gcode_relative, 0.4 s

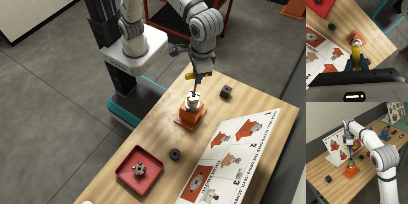R 557 -195 286, -1 0 -100, -72 69 1, 17. Base. Camera 743 -632 864, -37 39 -84, 80 60 -8

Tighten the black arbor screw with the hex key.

G91 G1 X-0.7 Y-0.7 Z-0.4 A0.2 B-0.2 C48.0 S0.3
